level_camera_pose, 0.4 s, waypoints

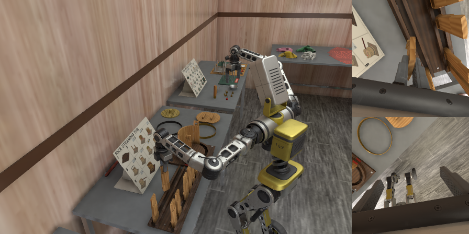R 381 715 1773, 0 100 0, 77 0 64, 110. L -100 920 1067, 0 100 -1, 55 -1 -83, 10. Base. Camera 1117, -2 50 87, 100 4 0
R595679693500600500577500564110 L475730517500600499555499417010 B500500500

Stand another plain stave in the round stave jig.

L482730546500600500485500401000
